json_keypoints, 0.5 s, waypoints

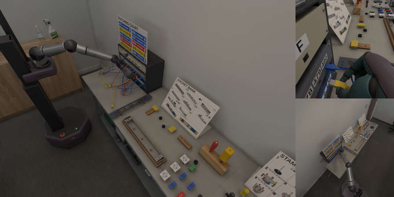R 733 -477 946, 59 -4 -81, -7 -100 0, 2, tips 17 35 124, 16 59 125, 7 45 63, -10 43 56, -22 42 51. Base. Camera 152 -1534 1842, 41 58 -70, 83 -55 2
{"arm": {"points": [662.6, -472.4, 1042.9, 733.8, -466.5, 945.9, 732.2, -488.4, 945.8], "thumb": [16.5, 34.9, 124.1], "index": [16.4, 58.8, 125.3], "middle": [6.6, 44.8, 62.7], "ring": [-10.3, 43.3, 55.9], "little": [-21.8, 42.0, 51.0]}, "base": [0.0, 0.0, 0.000]}

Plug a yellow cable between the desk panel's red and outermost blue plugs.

{"arm": {"points": [669.0, -472.3, 1038.7, 741.1, -466.9, 942.4, 739.8, -487.0, 942.4], "thumb": [16.6, 40.0, 122.1], "index": [16.1, 52.7, 123.3], "middle": [6.6, 44.8, 64.8], "ring": [-10.4, 42.6, 56.1], "little": [-21.8, 41.0, 52.0]}}
